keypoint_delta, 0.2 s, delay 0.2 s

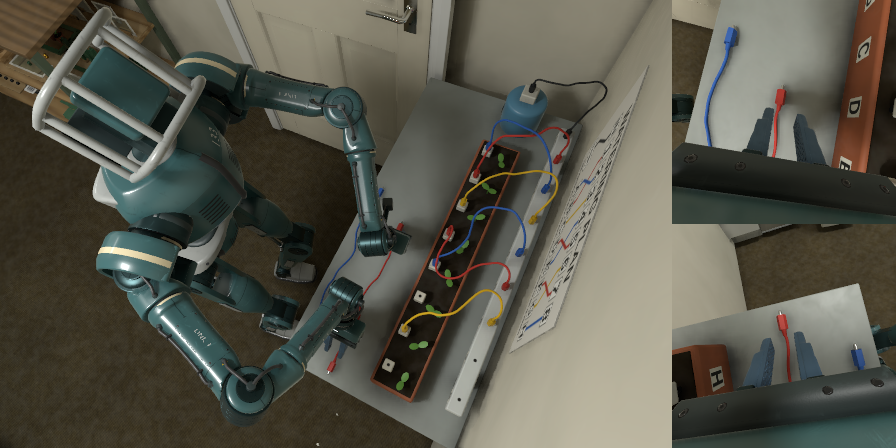R -157 1157 152, -24 87 -44, -88 0 47, 26. L 6 1155 452, 23 87 44, 89 0 -46, 26. Base. Camera 2026, -12 92 38, 99 13 0

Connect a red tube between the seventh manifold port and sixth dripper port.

R488542477502499500501499500 L509543524498501502497501500 B500500500
